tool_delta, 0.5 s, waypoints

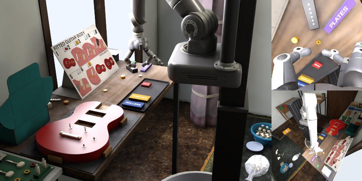R -6 789 1879, 0 100 0, 98 0 21, 31, tips 0 -29 158, 30 123 158, 0 26 160, -30 125 157. Base. Camera 855, -1 45 89, 100 3 0

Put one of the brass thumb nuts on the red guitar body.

R505508548500500499501t500500500i500502498m500500499r500500500 B500500500
